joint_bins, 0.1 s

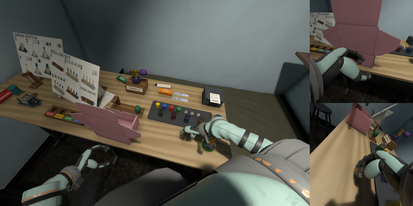R joints -23 54 -10 120 74 -49 -1, 264 -306 25, -7 14 -99, 86 50 1, 4, tips 12 31 104, 20 49 105, 5 46 105. L joints 8 54 -47 137 28 -48 99, 296 74 136, -6 -72 -70, -100 7 0, 39, tips 12 -14 104, 20 -65 105, 5 -66 105. Torso joints 327. Base. Head -24 48. Camera 88 -33 652, 57 -27 -77, -41 -91 2

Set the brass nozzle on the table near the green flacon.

124 118 130 132 108 125 139 0 128 128 128 128 128 128 128 128 128 128 128 128 128 128 128 128 125 128 128 128 128 128 128 128 128 128 128 128 128 128 128 128
